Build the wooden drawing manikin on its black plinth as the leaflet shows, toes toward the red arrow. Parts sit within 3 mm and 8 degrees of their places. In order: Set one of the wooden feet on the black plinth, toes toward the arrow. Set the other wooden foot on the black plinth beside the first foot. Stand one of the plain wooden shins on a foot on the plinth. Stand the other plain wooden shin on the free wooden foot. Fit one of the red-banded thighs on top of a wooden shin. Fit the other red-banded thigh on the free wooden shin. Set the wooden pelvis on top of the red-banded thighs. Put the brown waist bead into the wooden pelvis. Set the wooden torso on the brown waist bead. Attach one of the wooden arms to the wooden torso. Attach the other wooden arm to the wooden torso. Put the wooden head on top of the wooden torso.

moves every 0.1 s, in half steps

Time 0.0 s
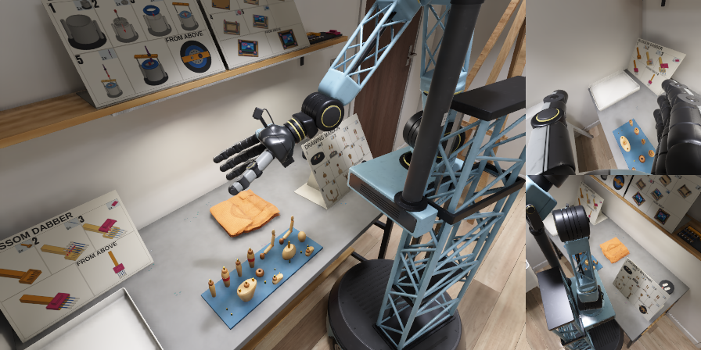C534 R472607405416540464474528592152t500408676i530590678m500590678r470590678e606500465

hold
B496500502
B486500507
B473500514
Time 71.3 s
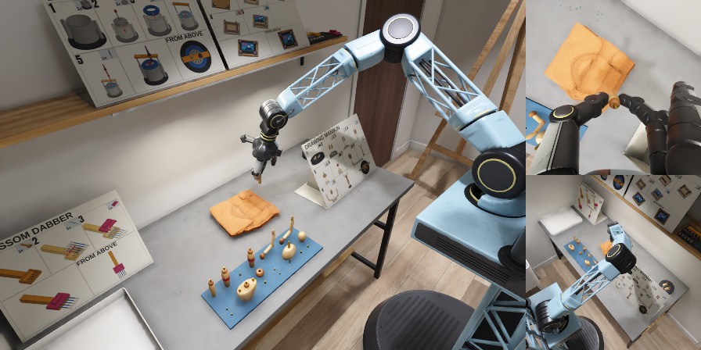C534 R484676510476596514535495593013t500481675i530606672m500517677r470597676e602557512

R539492605502512499500
R539490605500512500500
R542492605500512500500e543502523
R543494604500512500500e542502522
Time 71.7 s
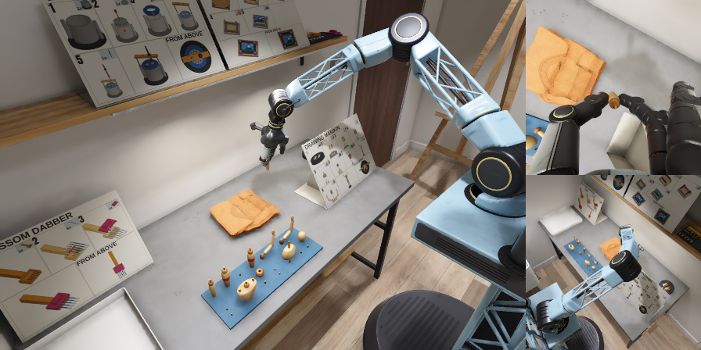C534 R492674532477596516543495590013t500481675i530606672m500517677r470597676e612558518

R547496602501512502500e542506522
R550500599500512500500e545508522
R554502599502512499500
R556504595502512499500
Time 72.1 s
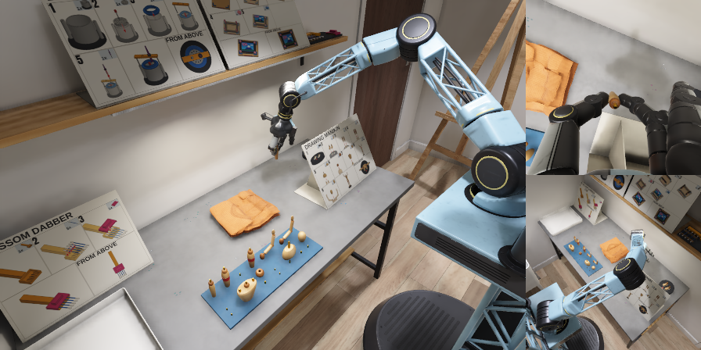C534 R503674553479596518551495586013t500481675i530606672m500517677r470597676e621559523

R561510591500510500500
R567512592500512500500
R569514588501512502500
R570516586503512500500
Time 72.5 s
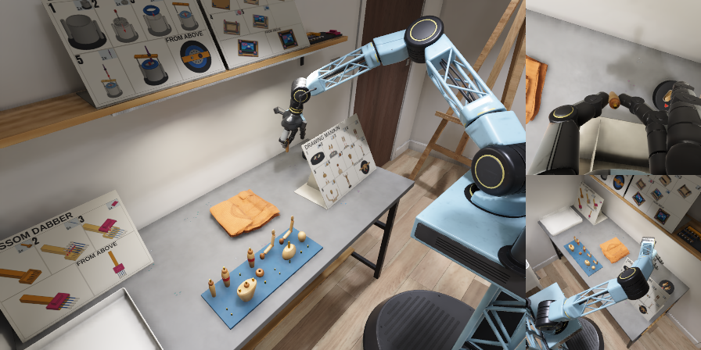C534 R517677572480596520558495581013t500481675i530606672m500517677r470597676e631562527

R573518583502512499500
R575520582500512500500
R575520582500512500500
R575518582500512500500
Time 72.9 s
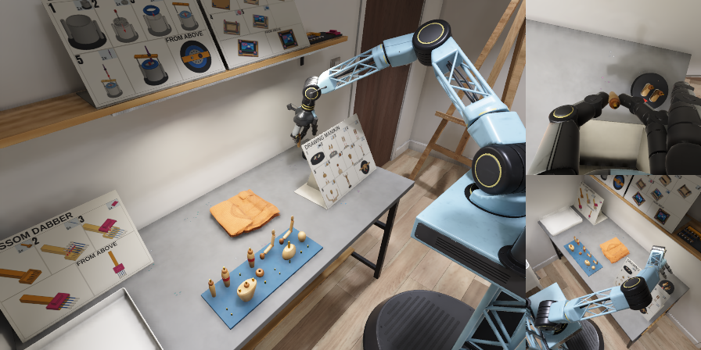C534 R532681590482596521565495576013t500481675i530606672m500517677r470597676e640566532

R573520580500512500500e536518514
R573520580502512499500
R572522579502510499500
R568522577500510500500
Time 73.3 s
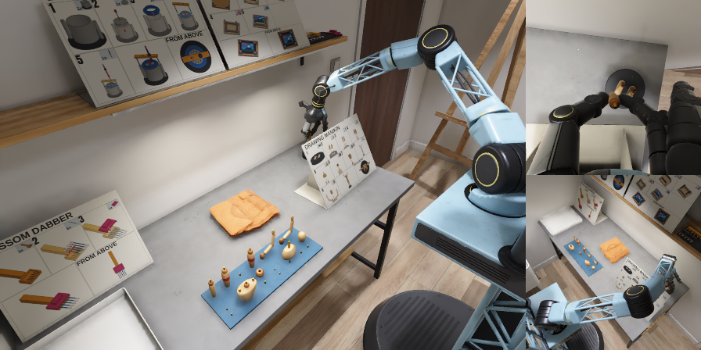C534 R547686607484596523570495571013t500481675i530606672m500517677r470597676e648571535

R561522567501510502500
R549522553503508500500
R531526534502506499500
R515530519
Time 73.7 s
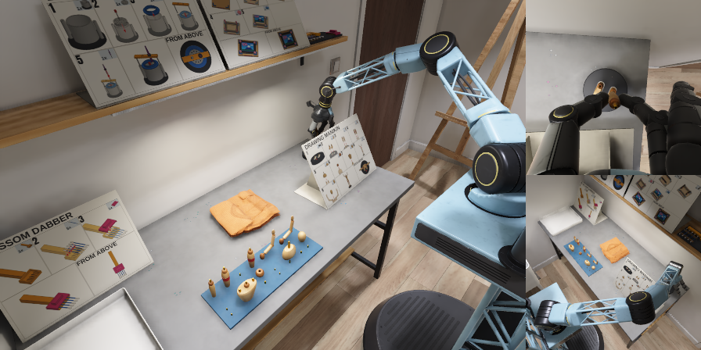C534 R556691617485596524574495567013t500481675i530606672m500517677r470597676e653577538

R505520507
hold
hold
hold
R502502499
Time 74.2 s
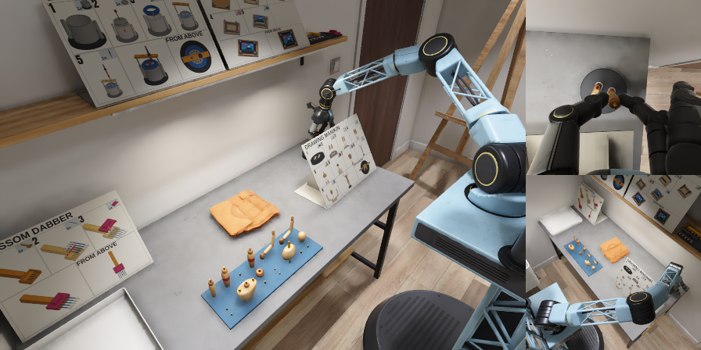C534 R557693618485596524574495567013t500481675i530606672m500517677r470597676e652579538

R503502498502500503500
R503504498503500505500
R503506500
R500508500
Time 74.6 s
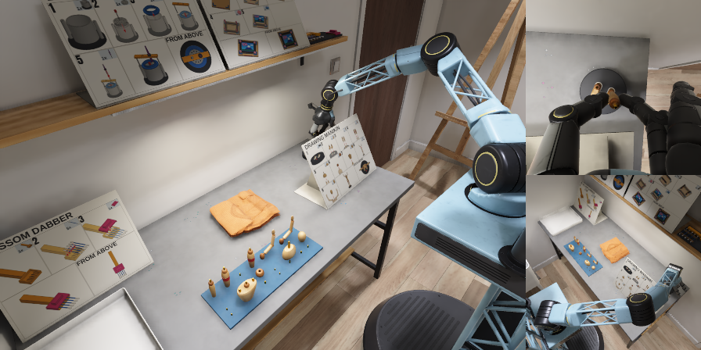C534 R558694618483595526574495567013t500481675i530606672m500517677r470597676e654578538

R500510500
R500510500
R500510500
R499510498
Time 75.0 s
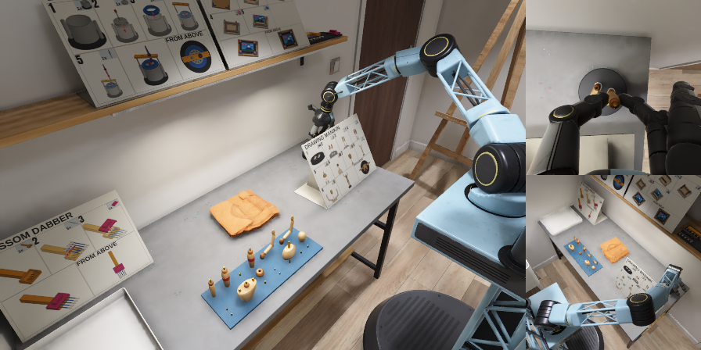C534 R557696618483595525574495567013t500481675i530606672m500517677r470597676e654579539

R499510498
R500510500
R500510500
R500506500
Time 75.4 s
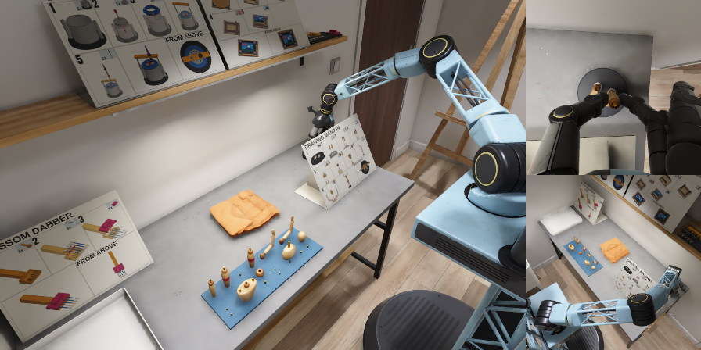C534 R557698618483595525574495567013t500481675i530606672m500517677r470597676e653581539

R500500500
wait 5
Rt500514494m500479491r500499500
Rt500507498i500501499m500490497
Rt500499500i500501500m500499500r500501500
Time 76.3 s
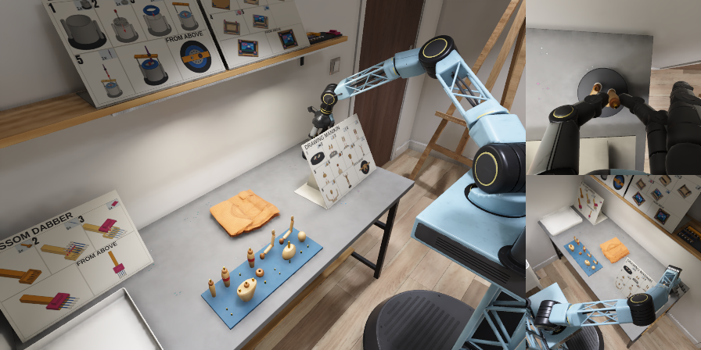C534 R557698618483595526574495567013t500481675i530605672m500518678r470596676e653581539

Rm500501500r500501500
Rt500499500i500501499
Rt500499500
Rt500499500i500499501m500501500
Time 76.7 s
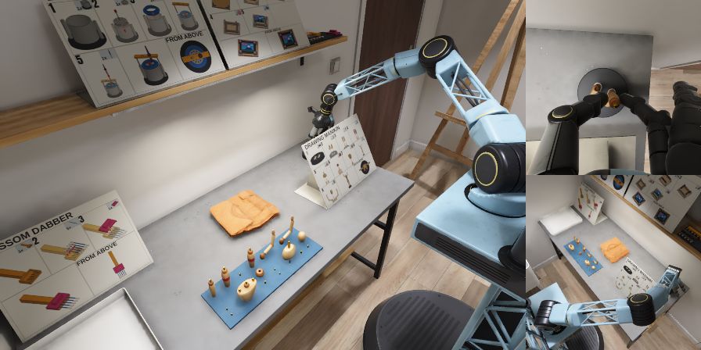C534 R557698618483595525574495567017t500479676i530606671m500519678r470597676e653581539

Rt500496500i500498502m500504500
Rt500496499i500499501
Rt500496500i500505497r500506497
Ri500510493r500515491
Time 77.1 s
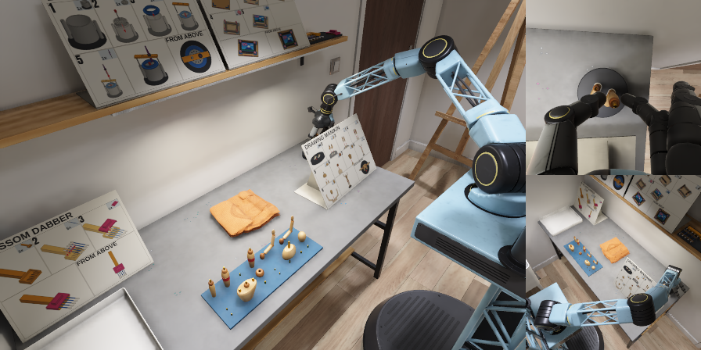C534 R557698618483595525574495567024t500475675i530607671m500523678r470600674e653581539

R500484500i500512492r500520487
R500462500i500508494r500519487
R495436493t500497500i500511491m500503500r500513490
R487420485i500509492r500508494
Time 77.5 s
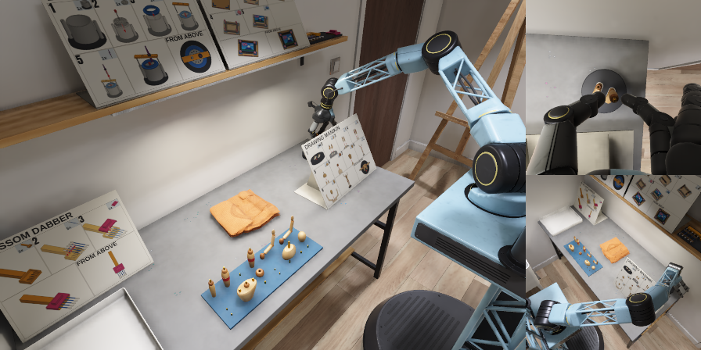C534 R557689617483595526574495567028t500474676i530619662m500525678r470621660e654577537

R470422467i500507494r500504496
R449440445
R435462428i500502498r500502498
R428478421
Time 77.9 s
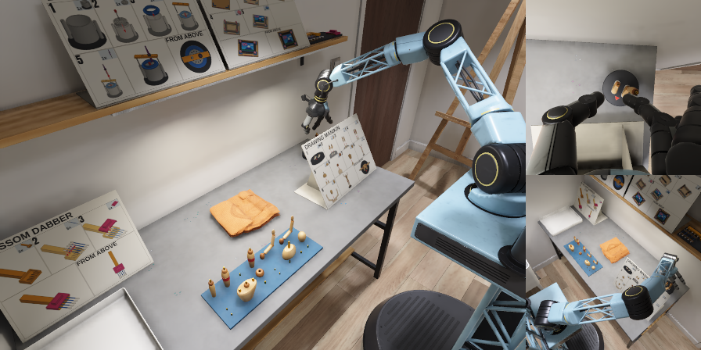C534 R546677605483595526574495567031t500472676i530624657m500526678r470621661e651567533

R427486420
R427492420
R427494420e446476479
R427494420e442476477
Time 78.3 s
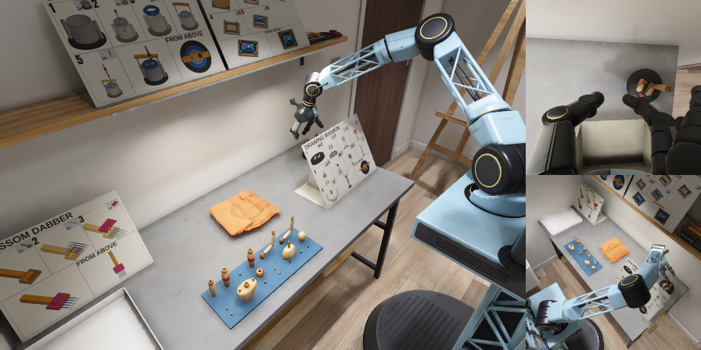C534 R530676588483595526574495567031t500472676i530625657m500526678r470622659e640561529

R425494418
R425496418
R428494418
R428494418
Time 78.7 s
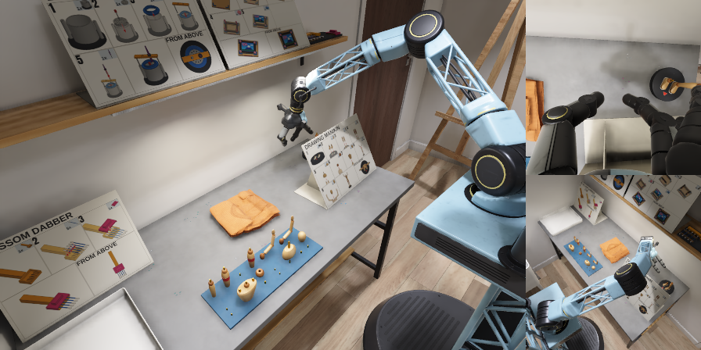C534 R515674570483595526574495567031t500472676i530625657m500526678r470622659e628558524

R430496414
R432498413
R435496411
R440494410
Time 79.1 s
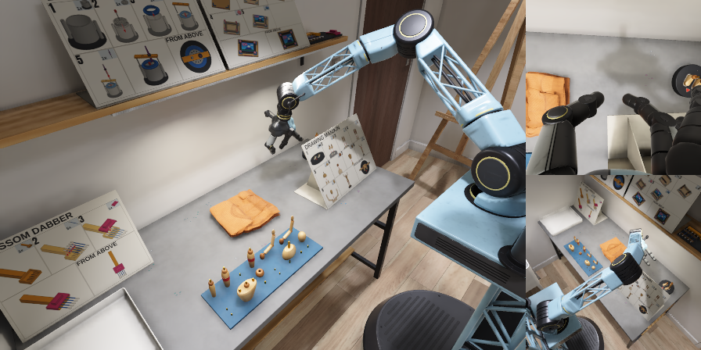C534 R503674554483595526574495567031t500472676i530625657m500526678r470622659e616556519

R445496407500498500500
R446498406500492500500
R450498403500486500500
R454498403498484501500
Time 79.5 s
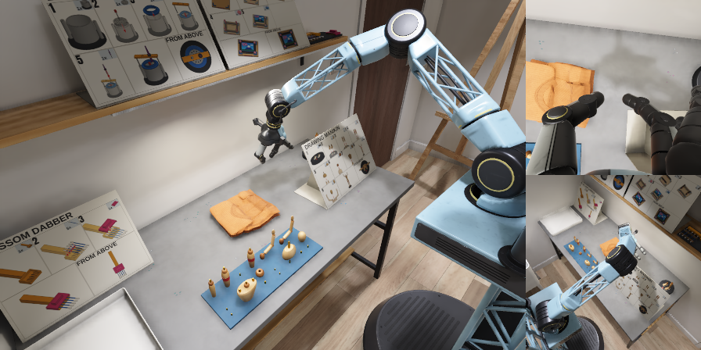C534 R490673531482595525570495571031t500472676i530625657m500526678r470622659e607554513

R457498401498482501500
R458500398500480500500
R459500399500480500500
R459500399500480500500
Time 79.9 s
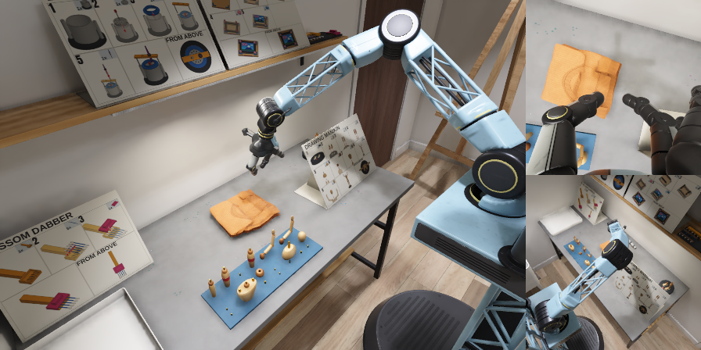C534 R481673510479595522559495580031t500472676i530625657m500526678r470622659e599554508

R462500400499480498500
R462502397499480498500e459500470
R463506399498480501500
R463508399498480501500
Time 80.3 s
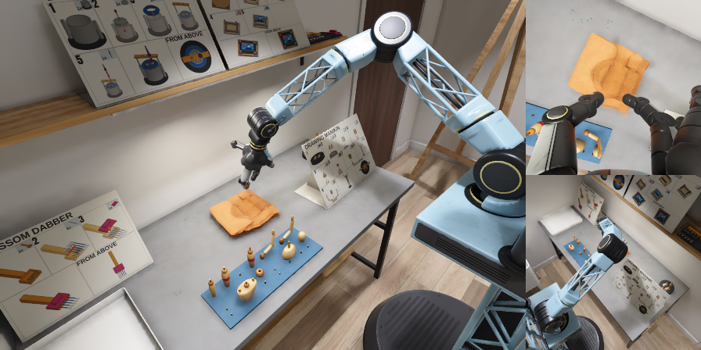C534 R473674488476595518547495588031t500472676i530625657m500526678r470622659e591554502

R465510398500482500500
R465512398500482500500
R467512396500480500500
R467514401498480501500
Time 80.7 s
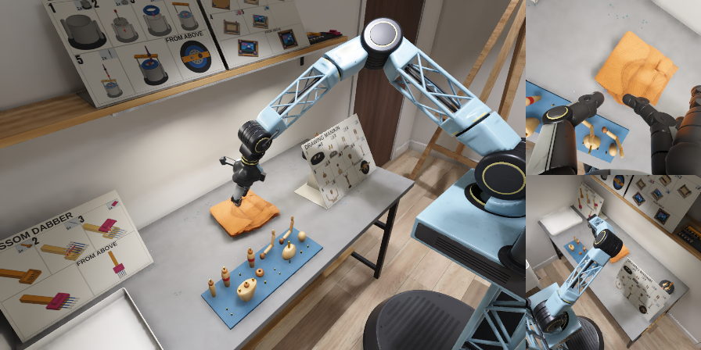C534 R466677467474595515534494594031t500472676i530625657m500526678r470622659e581557495

R468518398498480501500
R469520397500480500500
R469518397500480500500
R471520399498480501500
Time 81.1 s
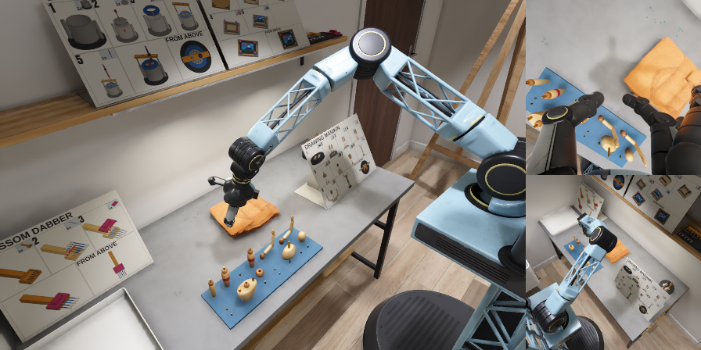C534 R459681445473596511520495598031t500472676i530625657m500526678r470622659e571562488

R469520400498482501500
R471520399500482500500
R471520396500480500500
R471520399501480502500
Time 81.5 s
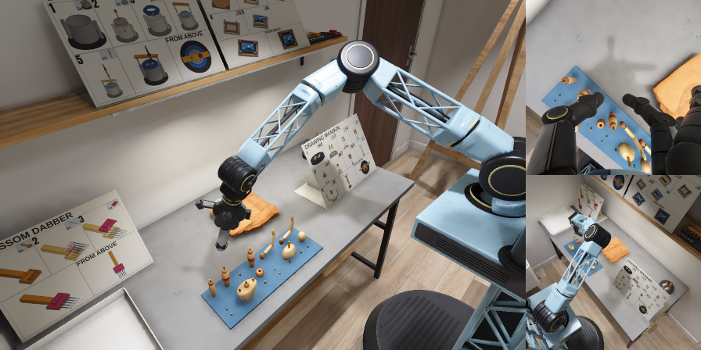C534 R453685423472596507506495600031t500472676i530625657m500526678r470622659e560568479

R471522403500480503500
R471522403498482501500
R475524415500484500500
R478522427500486500500
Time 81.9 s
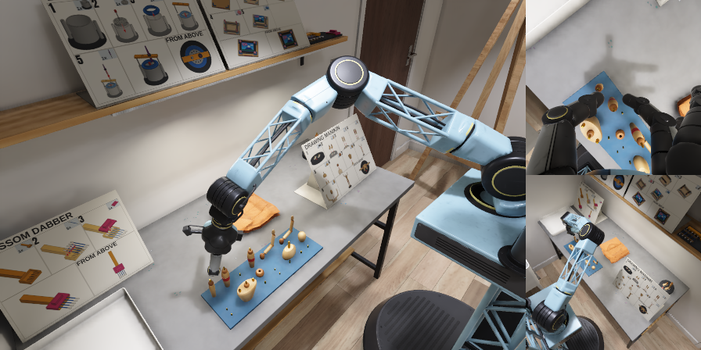C534 R447690404471596503493494600031t500472676i530625657m500526678r470622659e551576469

R486524449498490501500
R492528471498494501500
R498524490
R498512497
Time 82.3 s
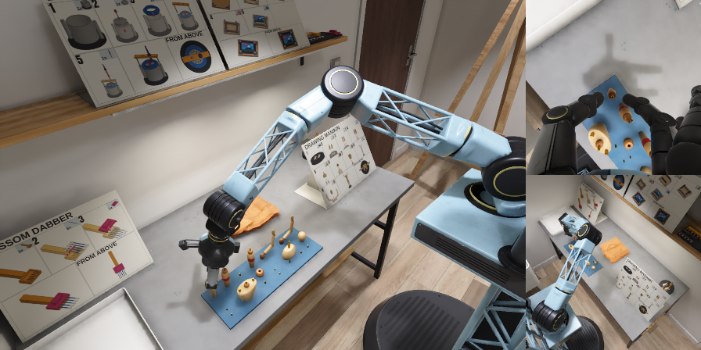C534 R445695398471596502489495599031t500472676i530625657m500526678r470622659e547581464

hold
R501498502
hold
hold
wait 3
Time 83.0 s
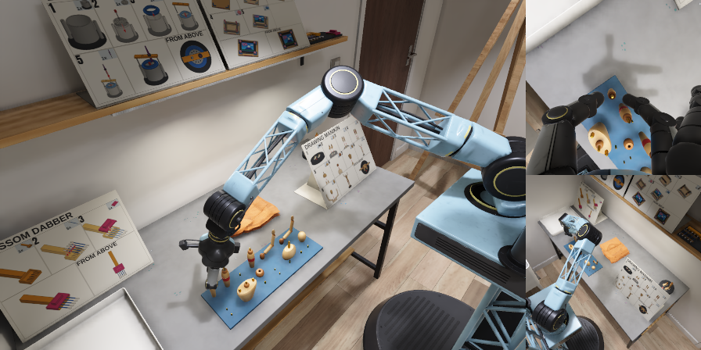C534 R445695398471596502489495599031t500472676i530625657m500526678r470622659e547581464

R502514499
R502532499
R500546500
R500546500
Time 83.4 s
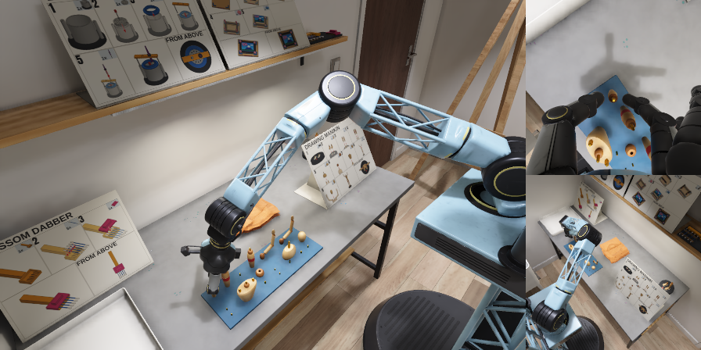C534 R445702398471596502489495599031t500472676i530625657m500526678r470623659e546584464

R500538500
R500530500
R501516502
hold
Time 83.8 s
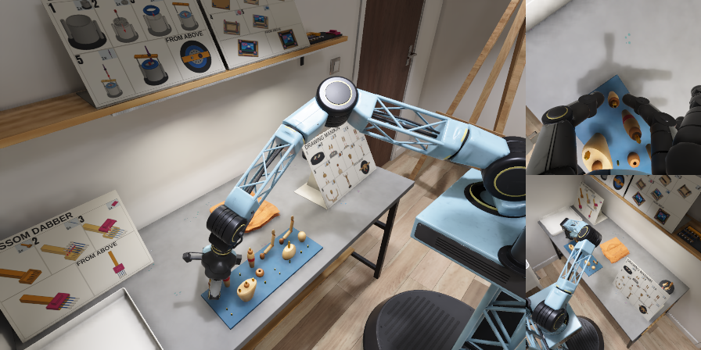C534 R445708398471596502489495599031t500472676i530625657m500526678r470623659e544588463

hold
hold
R500500500t500501500m500498500r500502498
Rt500505500m500495500
hold
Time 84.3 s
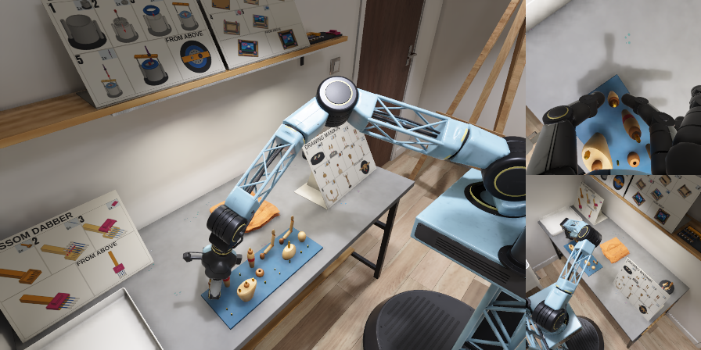C534 R445708398471596502489495599026t500474676i530625657m500523678r470622660e544588463

Rm500495500
Rt500504500m500495500
Rt500504500m500495500
Rt500504500m500495500
